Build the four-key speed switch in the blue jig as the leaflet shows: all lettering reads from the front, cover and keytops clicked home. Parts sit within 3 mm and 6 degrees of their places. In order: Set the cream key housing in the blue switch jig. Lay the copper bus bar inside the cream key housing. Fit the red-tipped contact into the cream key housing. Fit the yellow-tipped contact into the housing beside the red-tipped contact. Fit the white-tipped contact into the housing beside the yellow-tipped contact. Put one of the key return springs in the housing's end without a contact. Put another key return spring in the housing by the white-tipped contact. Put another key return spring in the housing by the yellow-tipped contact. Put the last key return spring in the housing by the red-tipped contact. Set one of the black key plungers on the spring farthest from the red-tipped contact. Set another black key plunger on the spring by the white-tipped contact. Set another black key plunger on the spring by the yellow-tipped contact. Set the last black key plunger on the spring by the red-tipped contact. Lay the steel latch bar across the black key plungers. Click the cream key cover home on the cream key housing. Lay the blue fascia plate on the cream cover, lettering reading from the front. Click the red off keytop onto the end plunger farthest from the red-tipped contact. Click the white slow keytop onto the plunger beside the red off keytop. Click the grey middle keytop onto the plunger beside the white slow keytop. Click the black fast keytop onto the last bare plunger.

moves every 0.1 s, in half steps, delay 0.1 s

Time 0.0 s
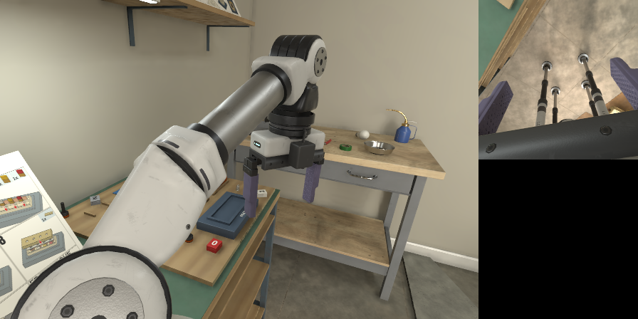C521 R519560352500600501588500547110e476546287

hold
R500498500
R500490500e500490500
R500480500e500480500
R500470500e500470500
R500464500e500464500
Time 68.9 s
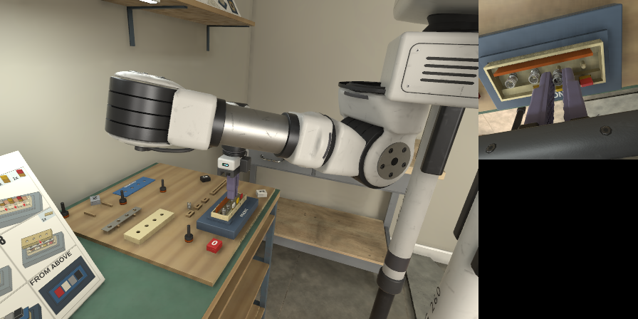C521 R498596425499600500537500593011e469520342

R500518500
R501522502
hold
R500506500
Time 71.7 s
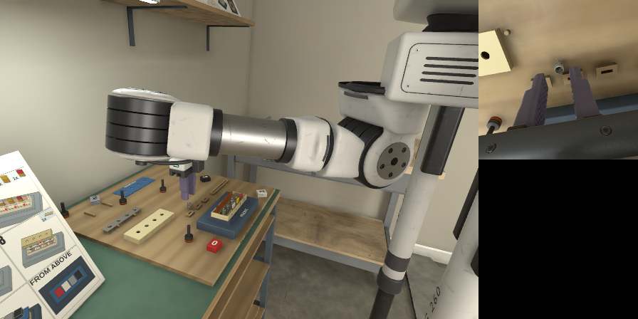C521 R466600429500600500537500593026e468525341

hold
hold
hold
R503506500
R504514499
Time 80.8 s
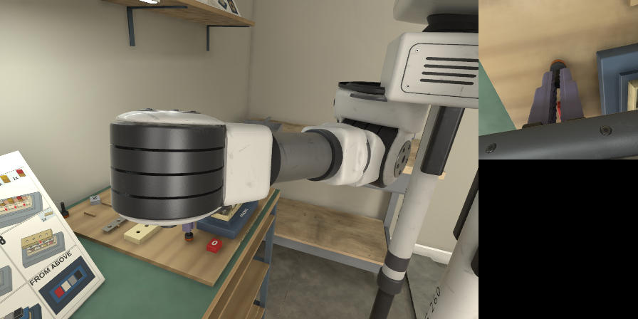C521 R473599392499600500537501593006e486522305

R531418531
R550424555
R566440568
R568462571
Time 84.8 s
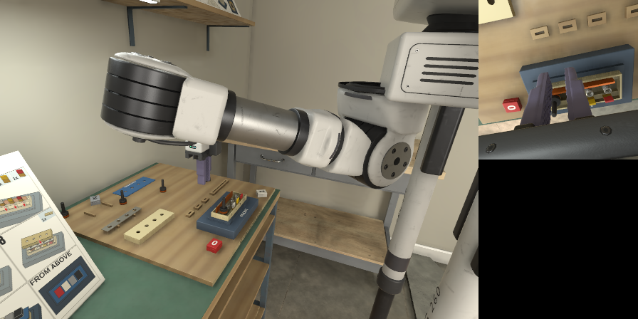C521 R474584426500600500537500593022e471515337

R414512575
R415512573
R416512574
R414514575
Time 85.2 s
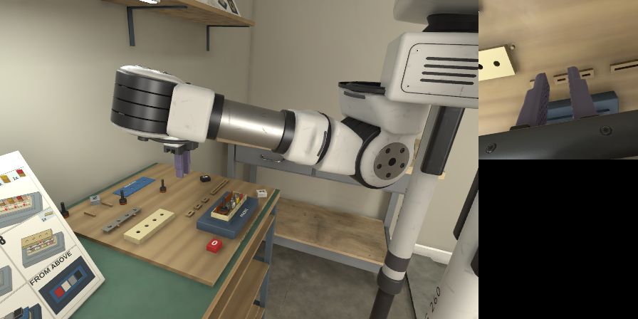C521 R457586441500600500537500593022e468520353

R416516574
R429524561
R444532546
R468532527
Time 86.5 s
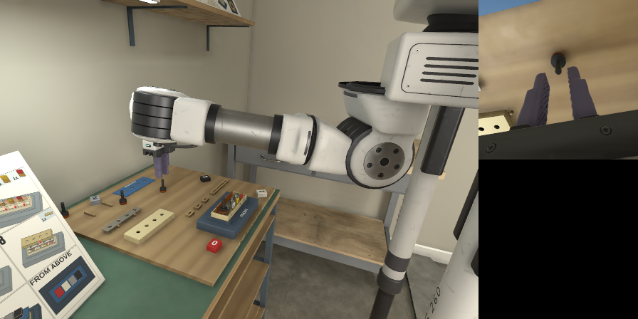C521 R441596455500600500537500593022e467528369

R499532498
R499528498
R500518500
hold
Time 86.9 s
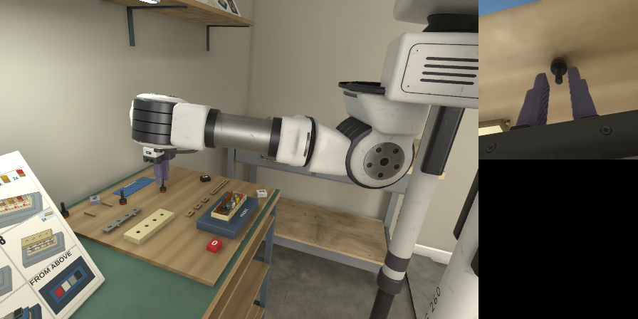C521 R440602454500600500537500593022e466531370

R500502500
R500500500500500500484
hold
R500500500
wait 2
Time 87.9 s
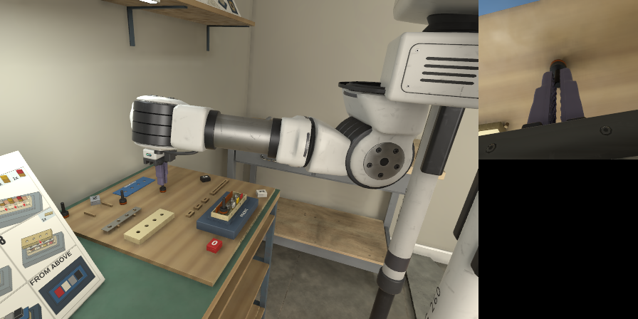C521 R440602455500600500537500593007e466531370

R506462495
R523438484
R544428469
R567436453
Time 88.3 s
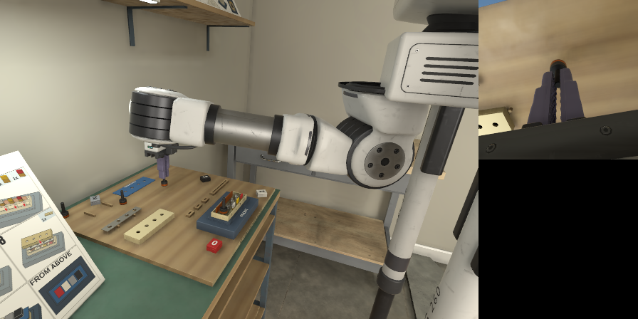C521 R445592452499600500537500593007e467525365

R585456440
R595474433
R596480431
R596482431
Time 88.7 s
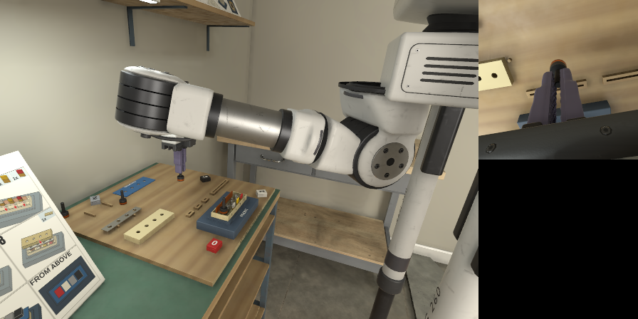C521 R463585439499600501537500593007e468518350

R598484430
R598484430
R596484431
R588490441
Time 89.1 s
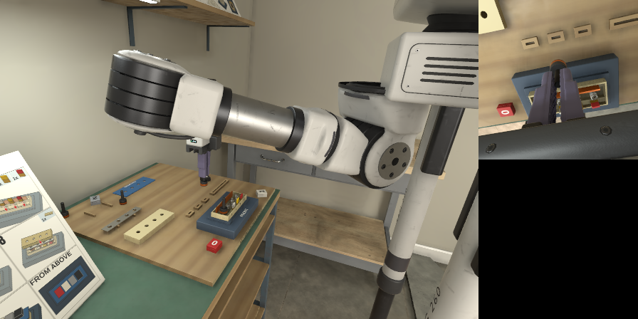C521 R482581426498600501537500593007e472513337

R575500449
R550512467
R526518484
R509518495
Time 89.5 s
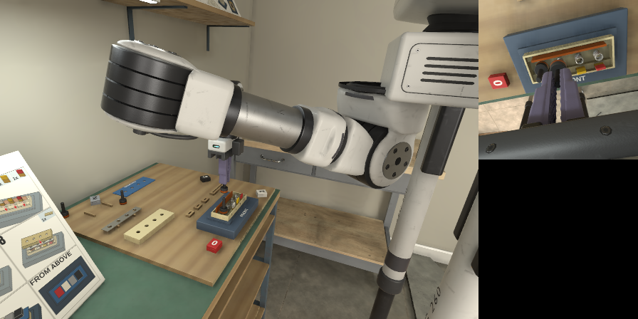C521 R493583419499600500537500593007e474512332

R502512499
hold
hold
hold
R507516496
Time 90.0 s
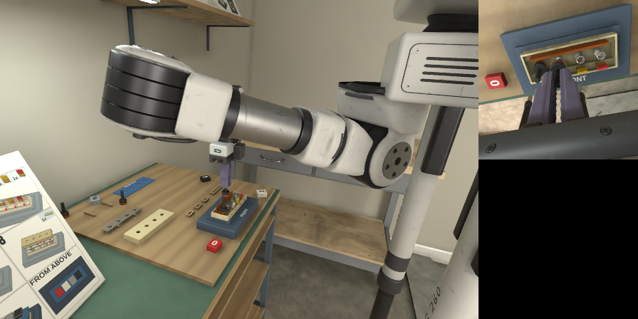C521 R494584418499600500537500593007e474513332

R513528494
R513530494
R506520498
R500516500
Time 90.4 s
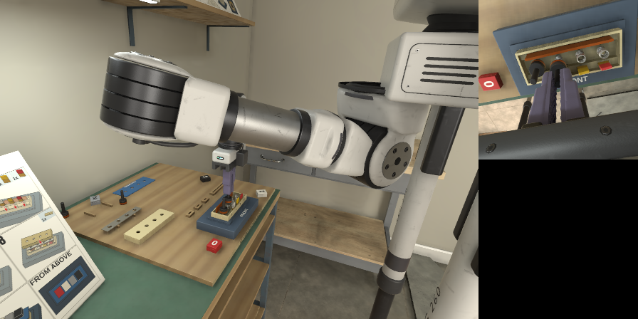C521 R496589417499600500537500593007e473515332

R500514500
R500516500
R501516502
R500512503
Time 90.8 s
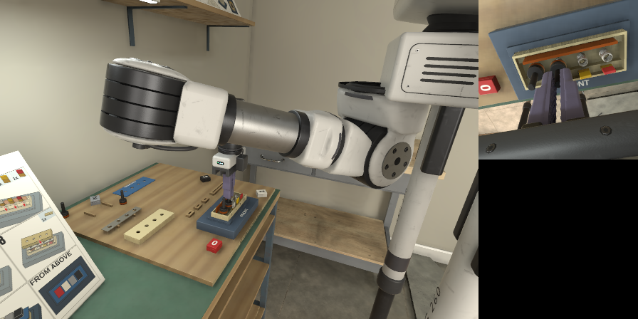C521 R496592418499600500537500593007e472516333

hold
hold
R499502498500500500508
hold
hold
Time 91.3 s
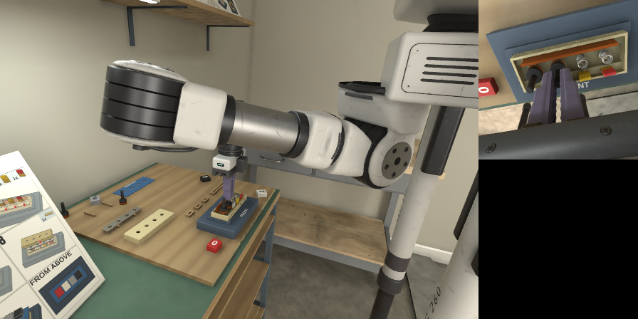C521 R496593418499600500537500593010e472516333

hold
R500500500
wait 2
R500482500
R496464501
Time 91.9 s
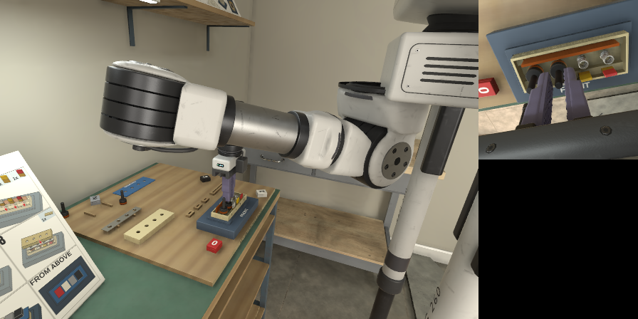C521 R496593418499600500537500593015e472517333

R475454505
R449456511500500500507
R419474518
R398492521
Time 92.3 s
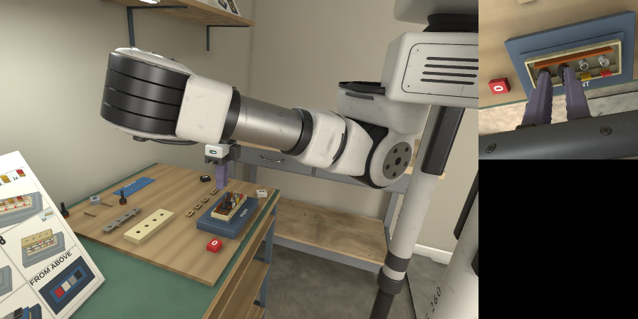C521 R489584419499600500537500593015e474513331

R391506522
R390508523
R388508524
R388506524
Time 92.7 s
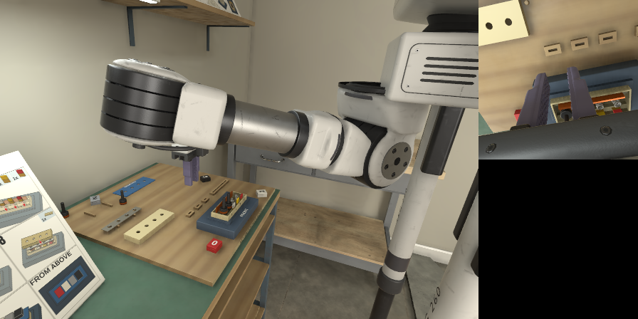C521 R464585424500600500537500593022e472517335

R388508524
R388508524
R388508524
R390508523
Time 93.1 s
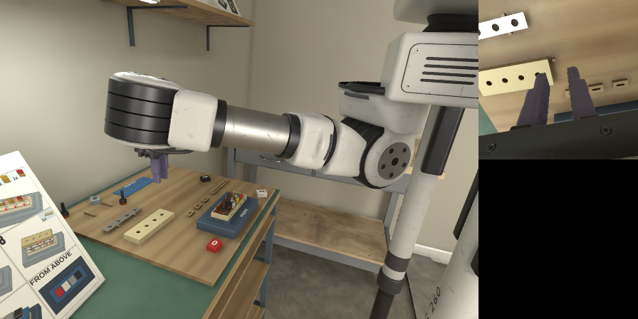C521 R442586428500600500537500593022e469521343

R390508523
R393510523
R410522520
R433534513
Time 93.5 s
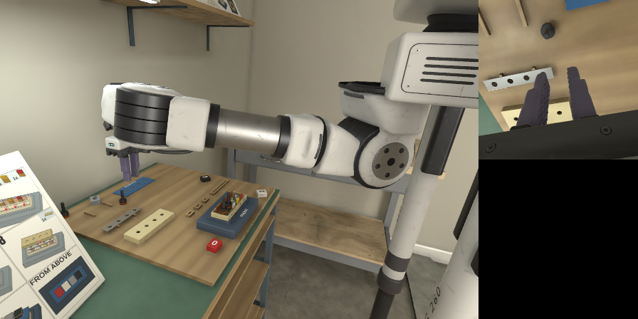C521 R423588431500600500537500593022e467524352

R462536508
R485528504
R498518501
R501510502
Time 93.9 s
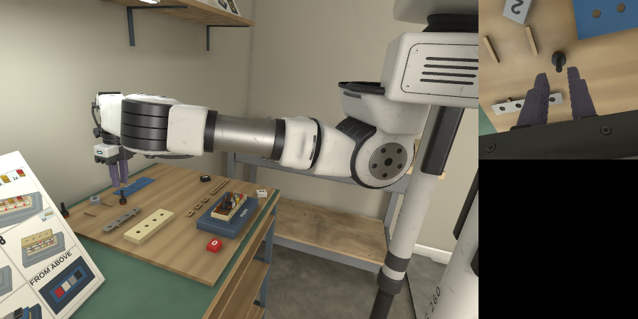C521 R416594432500600500537500593022e466529358

hold
hold
hold
R500508500
R500518500
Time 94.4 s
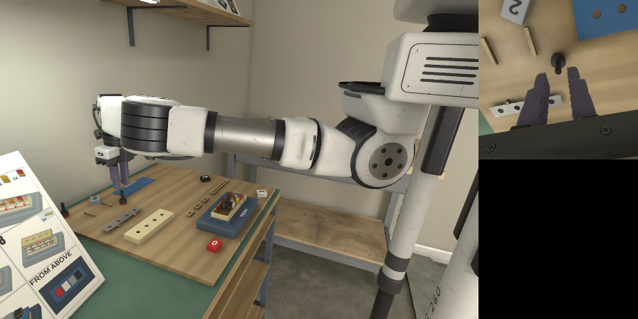C521 R416595433500600500537500593022e466529358

R500528500
R500532500
R500526500
R500518500
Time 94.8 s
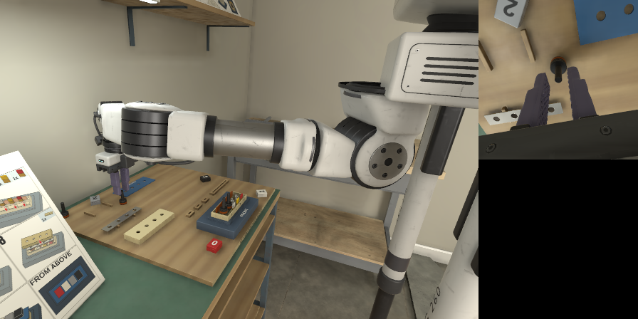C521 R416601433500600500537500593022e466532358

hold
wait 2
R500500500500500500485
R500502500
hold
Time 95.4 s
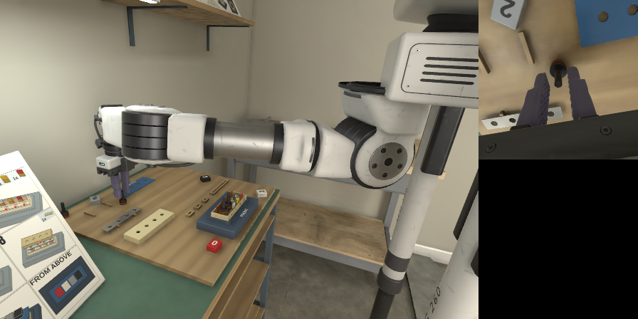C521 R416602433500600500537500593022e466533359

hold
hold
hold
hold
R500500500500500500497
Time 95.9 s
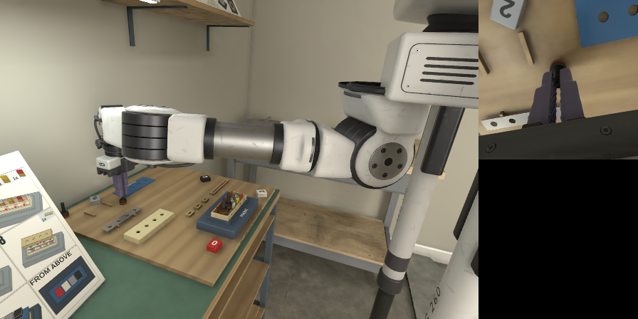C521 R416602433500600500537500593007e466533359

hold
hold
R502484499
R507464499
R524442498
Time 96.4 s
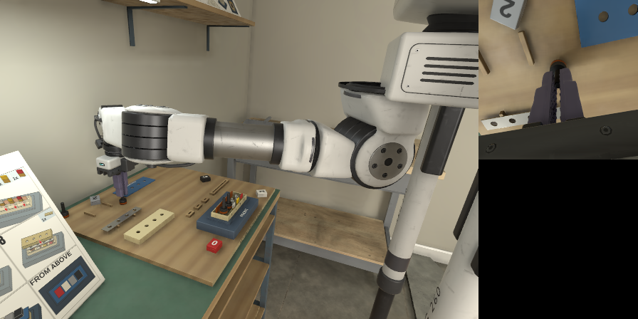C521 R416600432500600500537500593006e466531358

R546432496
R572438493
R595458489
R606476488
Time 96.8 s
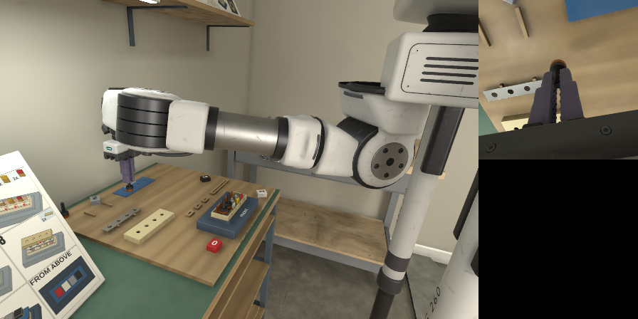C521 R427588432499600500537500593006e467523350

R609484488
R612486488
R612486488
R612488488
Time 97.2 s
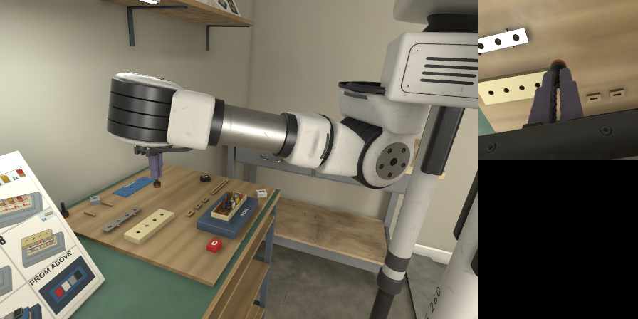C521 R449585430498600500537500593006e469519342

R612488488
R612488488
R611488487
R609486488
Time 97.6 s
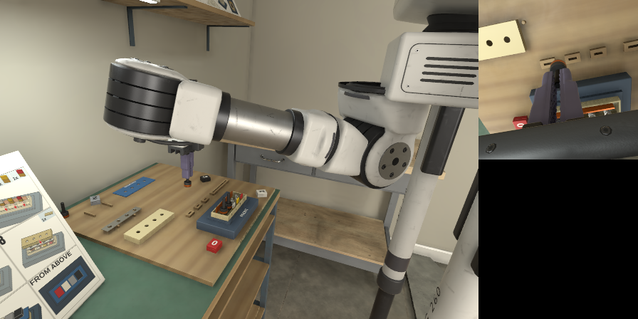C521 R472582428498600500537500593006e471514338

R608488489
R596496491
R577508493
R546516496
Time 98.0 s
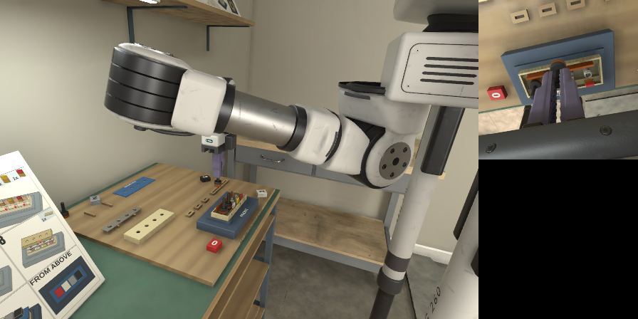C521 R492581426498600500537500593006e472512340

R520518499
R506516501
R503510500
R500504500
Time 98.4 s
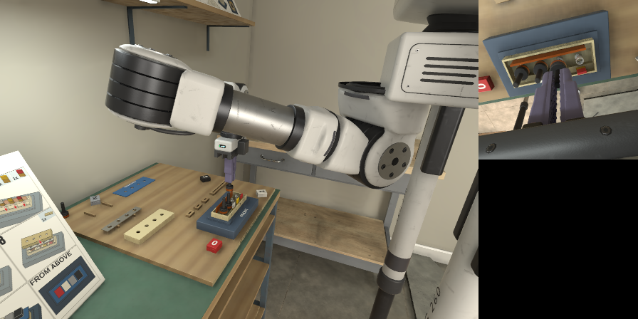C521 R496584426499600500537500593006e471513341

hold
hold
R507514496
R513528494
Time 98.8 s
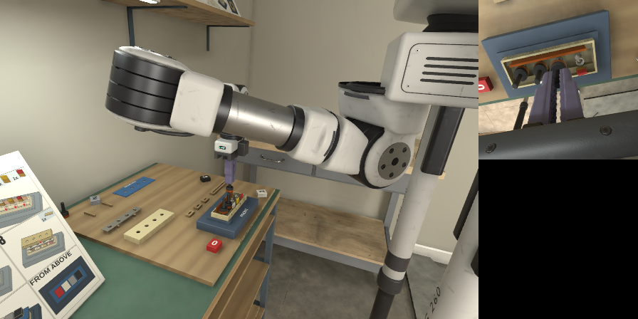C521 R497585425499600500537500593006e471513341

R512530495
R506522498
R502516499
R500514500
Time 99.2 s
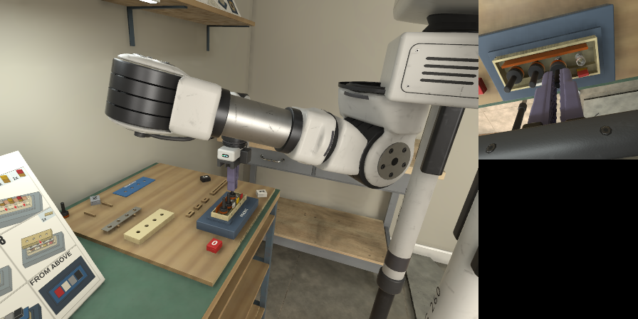C521 R498590425499600500537500593006e470515341

R500516500
R500516500
R502512499
hold
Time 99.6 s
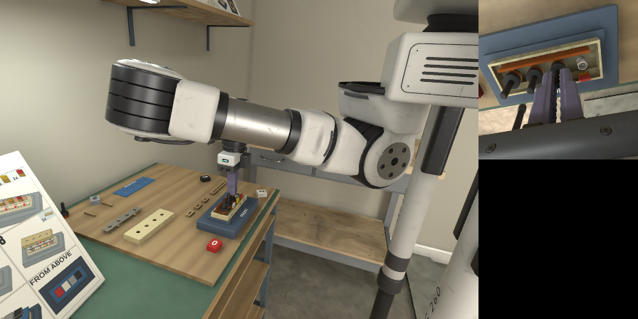C521 R498593425499600500537500593006e470516342

hold
R500504500500500500509
hold
hold
hold
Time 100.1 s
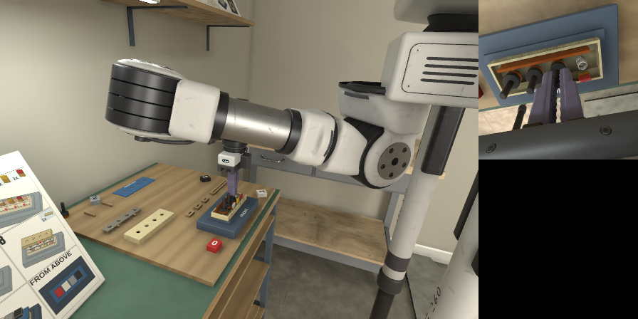C521 R498593425499600501537500593013e470516342

R500502500
hold
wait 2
R500482500
R497466500
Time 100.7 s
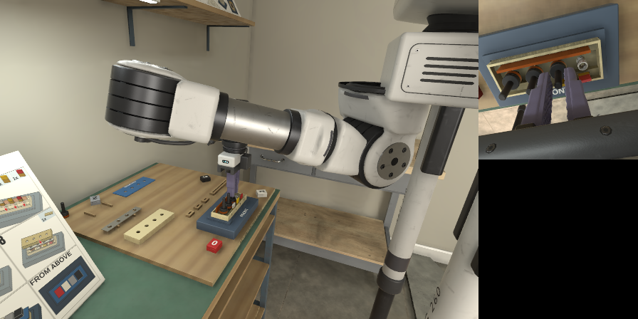C521 R498592425499600501537500593015e470516341

R482450497
R461448496499500498500
R427466493499498498500
R403490492500496500507
